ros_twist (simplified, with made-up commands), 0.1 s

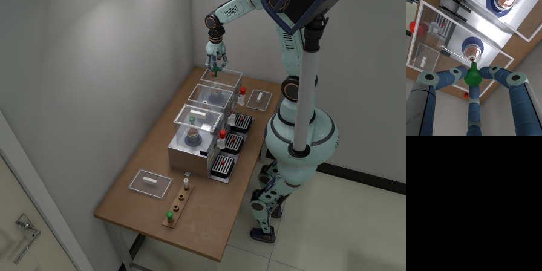R 396 -100 1076, 0 0 -100, 100 0 0, 23, tips 0 -20 146, 15 9 145, -17 10 146. Base. Camera -76 1237 2078, 26 -64 -72, -93 -36 -2

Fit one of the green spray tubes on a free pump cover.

twist: {linear: {x: 0.004, y: -0.025, z: -0.073}, angular: {x: 0.00, y: 0.00, z: 0.00}}
gripper: {position: 0.008}
thumb: {thumb_x: 0.000, thumb_y: 0.012, thumb_z: -0.009}
index: {index_x: 0.009, index_y: 0.009, index_z: 0.011}
middle: {middle_x: 0.000, middle_y: 0.000, middle_z: 0.000}
cmd_vel: {linear: {x: 0.000, y: 0.000}, angular: {z: 0.00}}
